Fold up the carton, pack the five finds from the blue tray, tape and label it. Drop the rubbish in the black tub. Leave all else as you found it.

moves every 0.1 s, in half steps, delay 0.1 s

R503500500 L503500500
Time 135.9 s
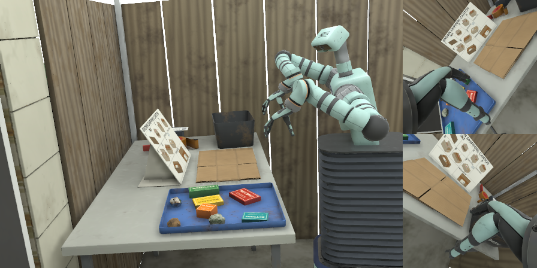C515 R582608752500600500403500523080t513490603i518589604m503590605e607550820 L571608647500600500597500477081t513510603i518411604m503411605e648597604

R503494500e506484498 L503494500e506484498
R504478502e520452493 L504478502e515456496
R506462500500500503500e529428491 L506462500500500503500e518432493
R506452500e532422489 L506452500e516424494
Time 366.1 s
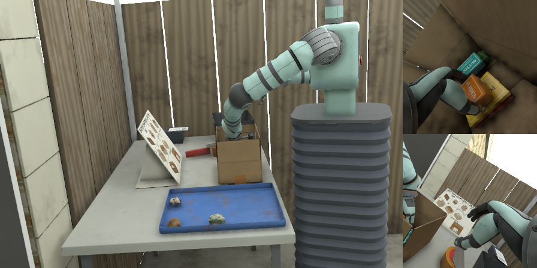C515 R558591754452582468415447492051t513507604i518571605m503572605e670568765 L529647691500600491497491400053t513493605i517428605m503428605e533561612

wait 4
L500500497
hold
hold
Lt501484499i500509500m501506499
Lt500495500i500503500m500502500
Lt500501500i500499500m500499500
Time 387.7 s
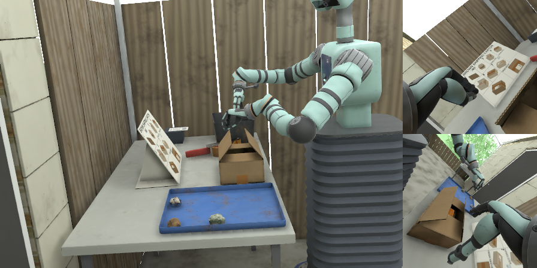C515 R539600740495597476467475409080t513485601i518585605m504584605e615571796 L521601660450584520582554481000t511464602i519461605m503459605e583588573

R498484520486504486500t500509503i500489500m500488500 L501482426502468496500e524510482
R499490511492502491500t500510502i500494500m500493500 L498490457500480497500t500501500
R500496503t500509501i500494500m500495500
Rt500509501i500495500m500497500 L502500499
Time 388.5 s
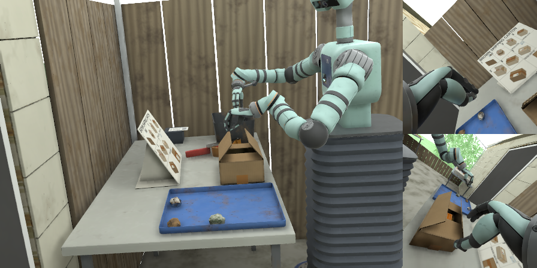C515 R539597744502594467462470413052t513505604i518569605m504569605e614570796 L521598647449585512586552498000t511465602i519461605m503459605e586589571

R503480500t500505500e502482499 L502478499e540536532
R504464499e502470496 L504464499500500503500e551534546
R504454499t500502500i500499500m500499500e502464496 L504454499e553524554
R502452499t500511499i500492499m500496499e500460494 L502452499e546510555
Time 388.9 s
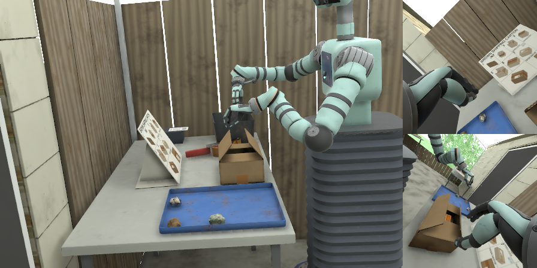C515 R539593744502594467462470413049t513507604i518569605m504569605e614566796 L521593647449585513585552497000t511465602i519461605m503459605e593595577

R502456499t500502500i500499500m500499500e500462494 L502460499i501497501e537496547
R502460499t500508500i500496500m500498500e502464496 L502462499t500501500e533490543
R502464499t500497500i500504500m500502500e502464496 L502464499e530486542
R502466499i500503500m500501500e500464494 L502466499e532484544
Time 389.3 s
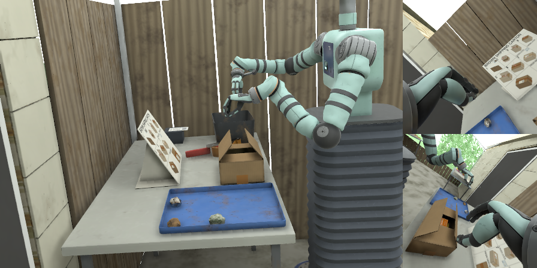C515 R539582744502594467462470413041t513513604i518565605m504567605e614557795 L521582647448585513585552497000t511464602i519460605m503459605e601595587

R502466499e500466494 L503466500e535484551
R502474499e500468494 L503474500500498500500e539484553
R500488500e502482496 L502490499i500499500e537494550
L502500499500500500500e523502533
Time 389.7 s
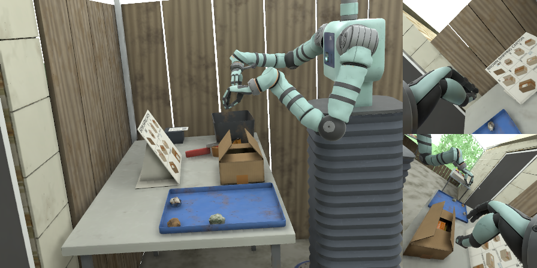C515 R539574744502594467462470413045t513510604i518568605m504568605e615549794 L521574647448585512585552498000t511465602i519460605m503459605e611591601

R502502499
hold
hold
hold
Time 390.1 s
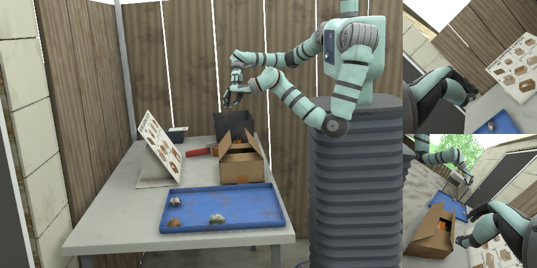C515 R539575744502594467462470413045t513510604i518568605m504568605e615549794 L521575647449585512585552498000t510465602i519461604m503459605e612592602

B501501505
B504502515
B506504527
B509506538
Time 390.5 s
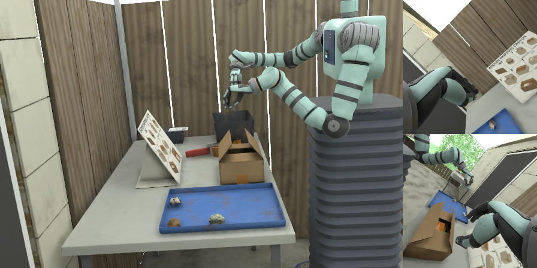C515 R537575742503594467464470412045t513510604i518568605m504568605e611549793 L522575644448585511585552499000t510465602i519461604m503459605e613592601

B511508548
B513509557
B515510565
B516511570
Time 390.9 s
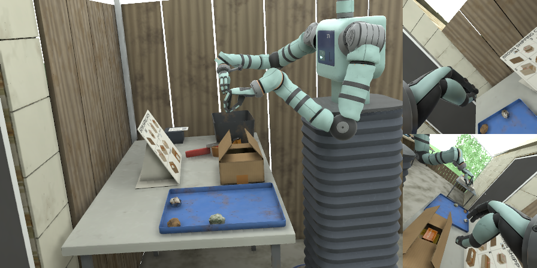C515 R522575722508594468477470408045t513510604i518568605m504568605e589549784 L521575623447585504585552512000t510465602i519461604m503459605e618592594

B517512574
B517512575
B517512574
B516512572
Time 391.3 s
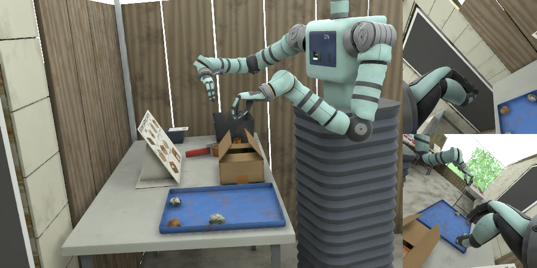C515 R506575689515594470498470405045t513510604i518568605m504568605e557549763 L527575592448585492580552530000t510465602i519461604m503459605e628592586

B515511567
B514509560
B512508552
B510507542
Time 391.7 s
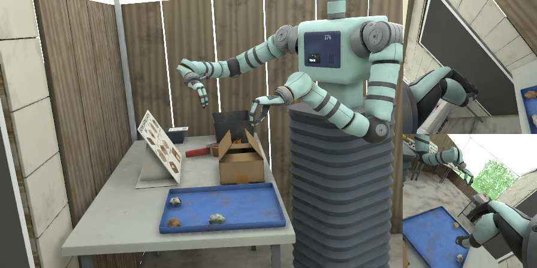C515 R498575655521594474518470406045t513510604i518568605m504568605e533549739 L539575565451585481572552546000t510465602i519461604m503459605e639592579

B507505532
B505503520
B502501508
R503500503 Lt500500501
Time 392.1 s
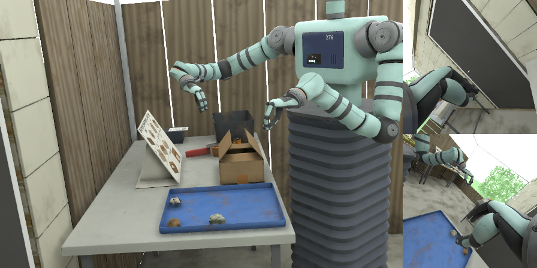C515 R497575638523594476527470408045t513510604i518568605m504568605e523549725 L547575552453585476567552553000t510465602i519461605m503459605e645592577

hold
hold
hold
hold
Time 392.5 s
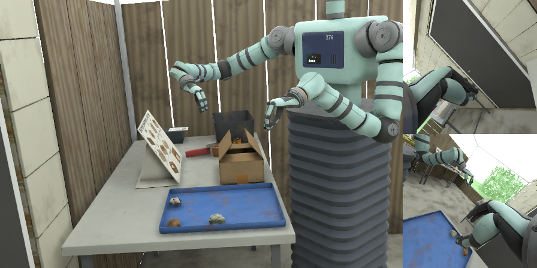C515 R497575638523594476527470409045t513510604i518568605m504568605e523549725 L547575553453585476566552553000t510465603i519460605m503459605e645592577

R500510521503514497500
R494520546505530493500
R492528562505540491500
R491532567508548488500
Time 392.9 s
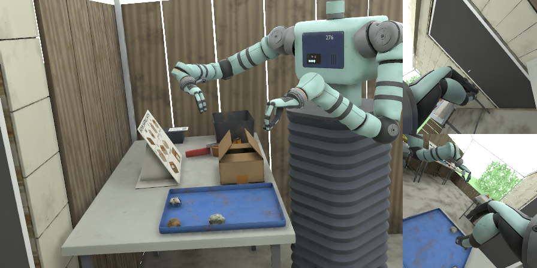C515 R496577642523594475516471406045t513510604i518568605m504568605e526549731 L547575552453585476567552553000t510465603i519460605m503459605e645592577

R492536569511552488500
R491536567511556488500
R491536565511556488500
R493536563511556488500 Lt501500500i500499500
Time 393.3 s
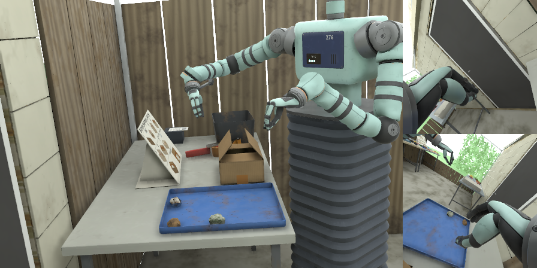C515 R494584658521594473475479406045t513510604i518568605m504568605e536545746 L547575553453585476567552553000t510465603i519460605m503459605e645592577

R495536562512556490500
R493538560512554490500
R493538560512554490500
R495536559514556491500e511450517
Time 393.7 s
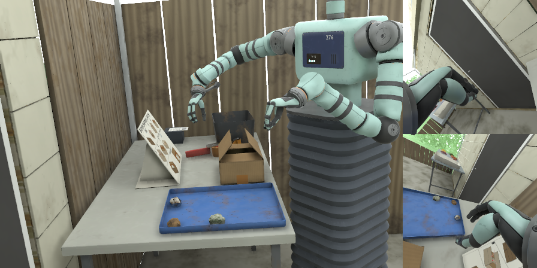C515 R492593672518595473436490424045t513510604i518568605m504568605e543534756 L547575553453585476567552553000t511465603i519461605m503459605e645592577

R495536556515556490500e513478513
R495536556515556490500e522512513 Lt500499500
R493538558515556490500e531538516
R492538562515556493500
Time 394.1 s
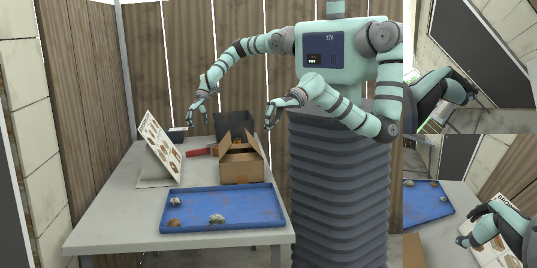C515 R491601685515596476410503457045t513510604i518568605m504568605e547529759 L547575552453585476567552553000t511465603i519461605m503459605e645592577

R492538562515558493500
R493538560516558492500
R493540560518556493500 Lt500500499
R493540563518556493500
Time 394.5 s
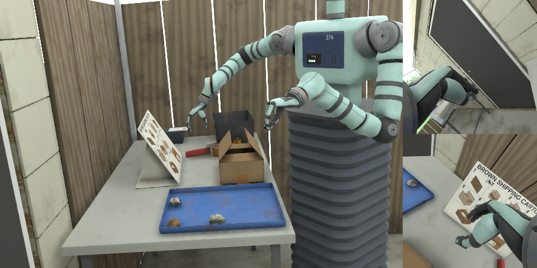C515 R489609699512597480401512499045t513510604i518568605m504568605e552538761 L547575553453585476566552553000t510465603i519461605m503458605e645592577

R493542566516558492500
R494542568518558493500 Lm501501499
R495544572516558494500
R493544576516556494500 Lt500500501
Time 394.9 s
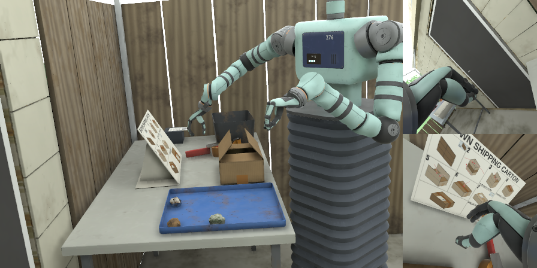C515 R487619716509599487413515548045t513510604i518568605m504568605e554548758 L547575553453585476567552553000t510465602i519461604m503459605e645592577

R491546580516556494500
R491548586515558496500
R492550596515558496500 Lt500499500
R492550603515556496500
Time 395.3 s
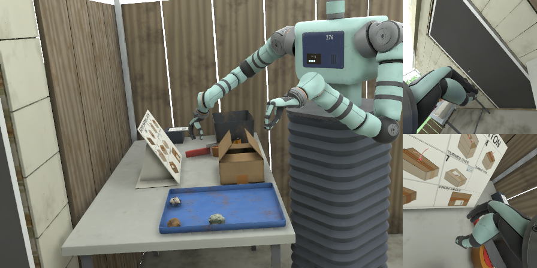C515 R485628732509599492438511578045t513510604i518568605m504568605e554553755 L547575553453585476567552553000t510465603i519461604m504458605e645592577

R492550609512550498500
R492548609510544499500
R493542597508536501500
R494532580507526502500
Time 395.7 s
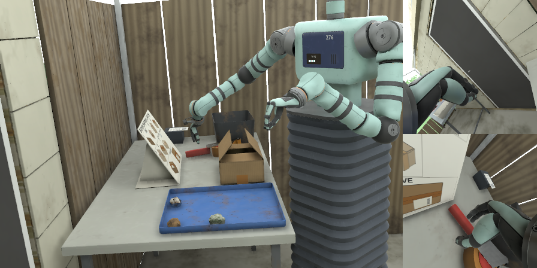C515 R483639756508600497473505596045t513510604i518568605m504568605e551560749 L547575553453585476567552553000t510465603i519461605m504458605e645592577

R499518545
hold
R503502497
hold
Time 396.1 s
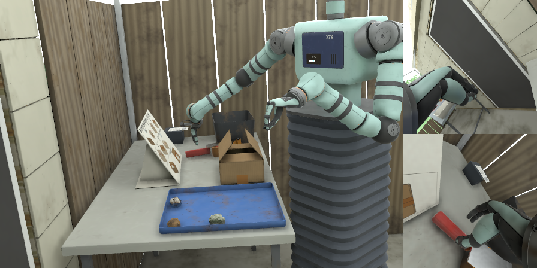C515 R482643768507600499484502599045t513510604i518568605m504568605e548562745 L547575553453585476567552553000t510465603i519461605m504458605e645592577

R502502499500502500500
hold
R500518497
R500552497499500498500
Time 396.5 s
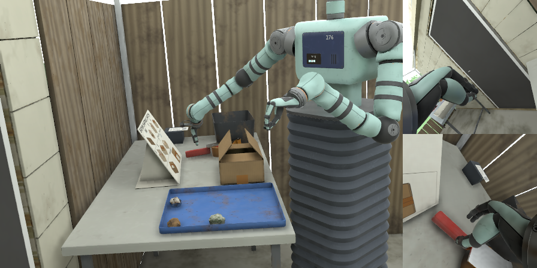C515 R482643768507600499485502599045t513510604i518568605m504568605e548562745 L547575553453585476567552553000t510465603i519460605m504458605e645592577

R502566499
R502562499
R502542499
R502516499
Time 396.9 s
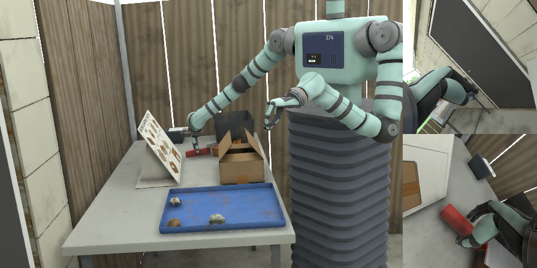C515 R482656768508600498485504599045t513510604i518568605m504568605e542568734 L547575553453585476567552553000t510465603i519460605m504458605e645592577

hold
hold
hold
hold
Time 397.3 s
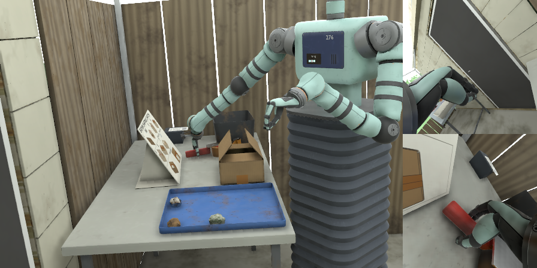C515 R482658768508600498485503599045t513510604i518568605m504568605e541569731 L547575553453585476566552553000t510465603i519460605m504458605e645592577

hold
R499500498
hold
hold
hold
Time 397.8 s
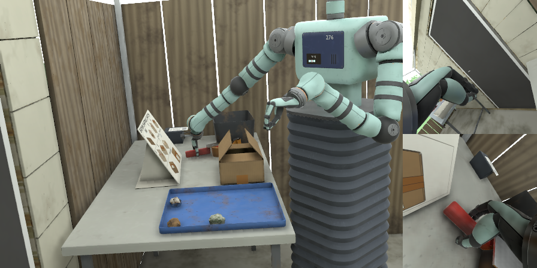C515 R482658767508600498485503599045t513510604i518568605m504568605e540569730 L547575553453585476567552553000t510465603i519460605m504458605e645592577

Rt500506500i500495500m500495500
R502500499
Ri500495500 Li499500500
Rt500504500i500495500m500496500
Rt500504500i500495500m500496500
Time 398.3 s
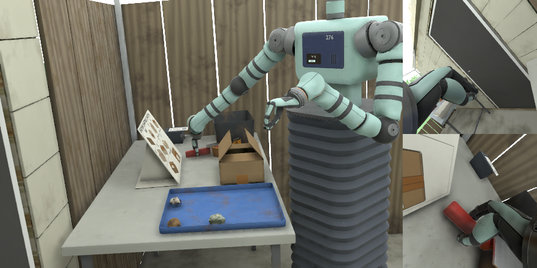C515 R482658767508600498485503599035t513515604i518563605m504564605e540569730 L547575553453585476567552553000t510465603i518460605m504458605e645592577

Ri500495500m500496500
Rt500503500i500495500m500496500
Rt500504500i500495500m500496500
Ri500495500m500496500
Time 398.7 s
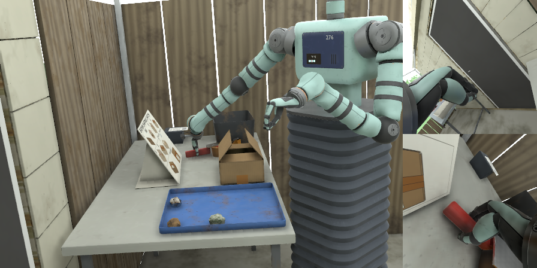C515 R482658767508600498485503599026t513519604i518558605m504559605e540569730 L547575553453585476567552553000t510465603i518459605m504458605e645592577

Rt500504500i500495500m500496500
Rt500504500i500495500m500496500
Rt500499500i500499500m499496500
Rt499500500i500499500m499500500
Rt500510498i500494498m500498499
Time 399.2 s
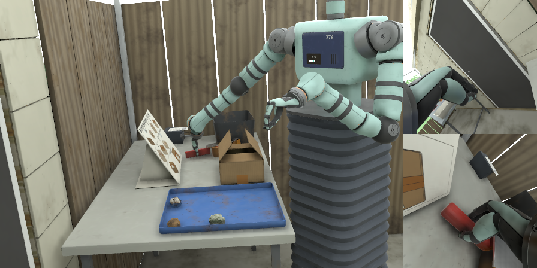C515 R482658767508600498485503599020t513521605i518553606m503554605e540569730 L547575553453585476567552553000t510465603i518459605m504458605e645592577

Rt502520494i499488496m500496498
Rt503525491i499484494m501493497
hold
Ri500483494m500492497 Li500501500
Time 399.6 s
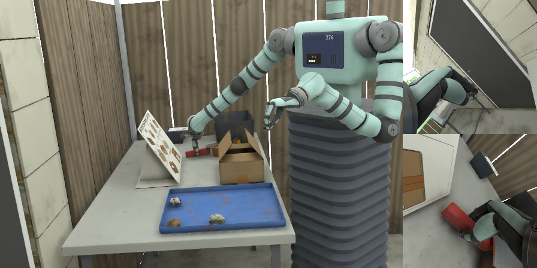C515 R482658767508600498485503599017t513524604i517553605m504554605e540569730 L547575553453585476567552553000t510465603i518459605m504458605e645592577

hold
Ri499483493
hold
hold
hold
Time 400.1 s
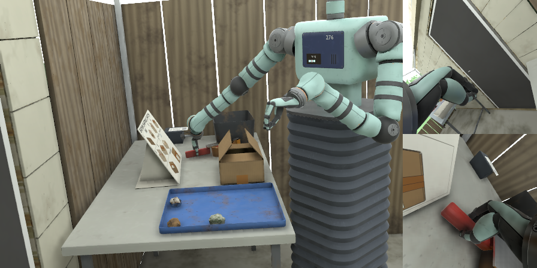C515 R482658767508600498485503599016t513524604i517552605m503554605e540569730 L547575553453585476567552553000t510465603i518459605m504458605e645592577

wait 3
R503494497
R504484492500496497500 Li500502500
R507466486502494496500
R510446484502494496500e533472564
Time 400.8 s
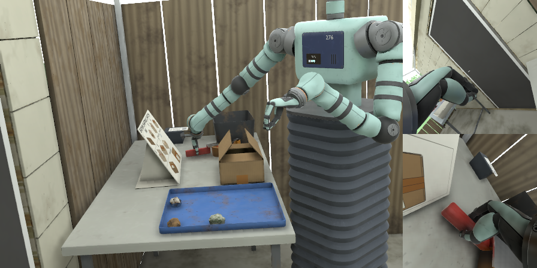C515 R482656767509600499484503599016t512523604i517552605m503553605e542568733 L547575553453585476567552553000t510465603i518459605m504458605e645592577

R517430483500492494500e533460571 Li499501500
R526420484499492493500
R531416487501492492500t502525491i500486495
R537414488501492492500 Lt500500499
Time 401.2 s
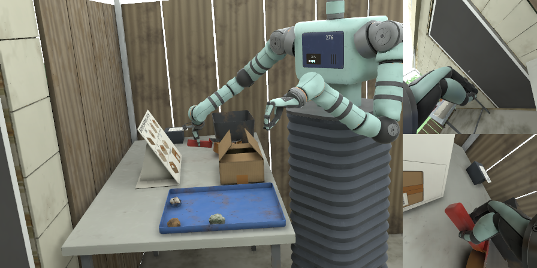C515 R486642763512599501478502598016t513522604i517551605m503552605e550561748 L547575553453585476567552553000t510465603i518460605m504458605e645592577

R544416490501492492500
R552420493502490490500
R557426497502492490500
R561430501502492490500
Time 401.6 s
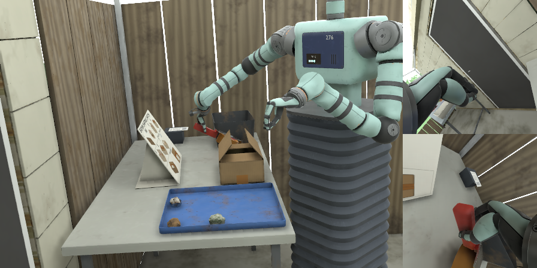C515 R495624761516599504471501596016t513522604i519551605m503552605e558547760 L547575553453585476567552553000t510465602i518460605m504458605e645592577

R566436504502492490500
R572442508502492490500
R576448512502494490500
R577454517502494490500i498484494e572470523
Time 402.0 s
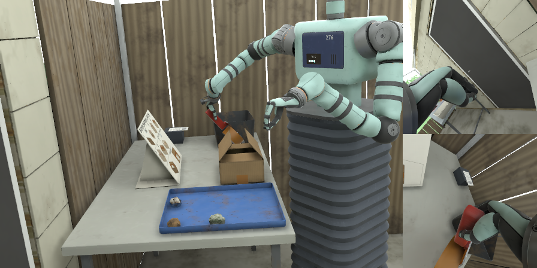C515 R510610763521598508465500594016t513523604i519552605m503552605e567531769 L547575553453585476567552553000t510465602i518460605m504458605e645592577

R579462523502494490500e598516517
R581470528504494492500e614536509
R563466523500496503500e612540497
R533448511491500518500e608538488
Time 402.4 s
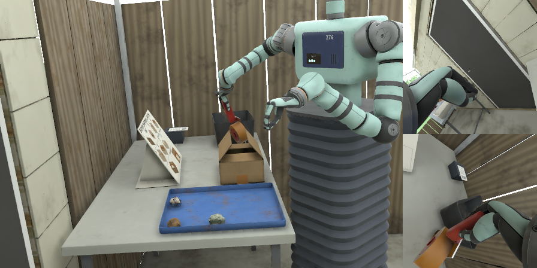C515 R527601767525596511460500592016t513523604i519552605m503552605e588531772 L547575553453585476567552553000t510465602i518460605m504458605e645592577

R511450504490502522500e578532484
R503474500
R502494499500500503500
hold
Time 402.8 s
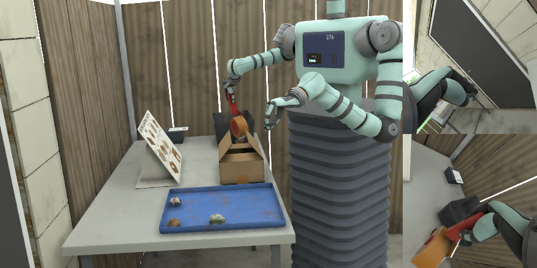C515 R531592769513599505460500592016t513523604i519552605m503552605e605537770 L547575553453585476566552553000t510465602i518460605m504458605e645592577

hold
R495494494502488499500e506516495 Lt501499501
R491492489500476500500e515532487
R488492486498470501500e523542481
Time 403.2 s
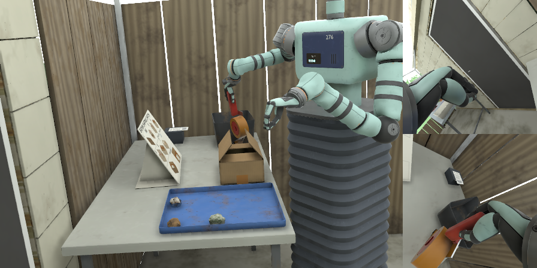C515 R531592769512599506456500590016t513523604i519552605m503552605e606539769 L547575553453585476567552553000t510465602i518460605m504458605e645592577

R488492486498464501500e528544477
R488490486500458500500e528544474
R490492485500456500500e527544473
R490494488498456501500e525540471
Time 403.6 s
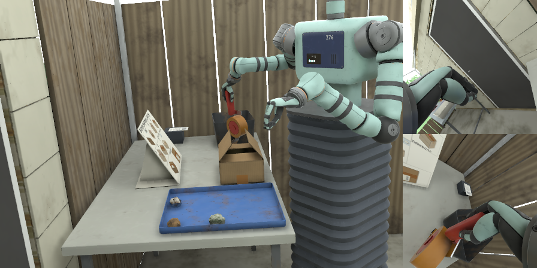C515 R528591766510599508434500575016t513523604i519552605m503552605e612549764 L547575553453585476566552553000t510465603i518460605m504458605e645592577

R491496489497456500500e520538471
R491496489497456500500e515538472
R491496489498456501500e511536473
R493496488498456501500e506532476 Lt500500499
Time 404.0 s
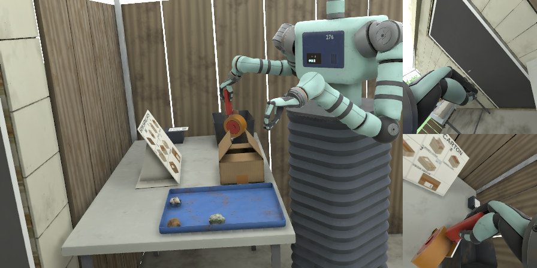C515 R525590764506599509412501548016t513523604i519552605m503552605e616558757 L547575553453585476566552553000t510465603i518459605m504458605e645592577

R494496490498456501500e504516486
R494498490498456501500e504496502
R495498491497456500500e502482512
R495498491497456500500e498490510
